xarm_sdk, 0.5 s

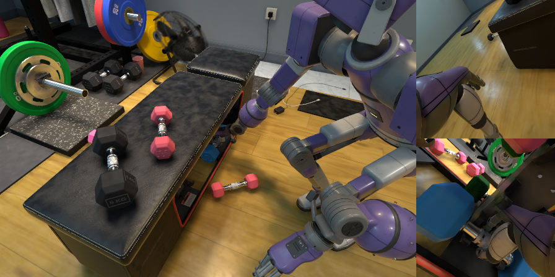R 324 -577 77, 4 -19 -98, 71 -69 16, 16, tips 17 28 124, 24 60 125, 3 59 128, -13 65 124. L 479 209 390, 0 0 -100, -100 0 0, 96, tips 15 12 123, 21 -106 124, 4 -106 125, -13 -107 122. Camera 737 395 1052, -27 -70 -66, -94 35 0
right.set_servo_cartesian([323.6, -576.8, 77.4, 170.7, 6.2, 44.7])
right.set_gripper_position(144)
right.move_thumb(17.2, 28.4, 124.3)
right.move_index(24.5, 60.2, 125.4)
right.move_middle(2.8, 59.1, 128.4)
right.move_ring(-12.9, 64.7, 123.6)
left.set_servo_cartesian([479.5, 209.3, 390.1, -179.9, 0.1, -90.0])
left.set_gripper_position(850)
left.move_thumb(15.1, 12.0, 123.1)
left.move_index(21.1, -105.7, 124.2)
left.move_middle(4.0, -106.2, 125.3)
left.move_ring(-12.5, -106.9, 121.5)

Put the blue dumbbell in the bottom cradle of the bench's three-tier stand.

right.set_servo_cartesian([318.3, -572.6, 86.8, 162.5, 6.4, 43.2])
right.set_gripper_position(484)
right.move_thumb(14.5, 13.0, 123.9)
right.move_index(20.0, 83.5, 124.1)
right.move_middle(5.0, 82.9, 121.4)
right.move_ring(-11.9, 78.0, 120.7)
left.set_servo_cartesian([479.2, 209.5, 389.9, -179.9, 0.0, -90.0])
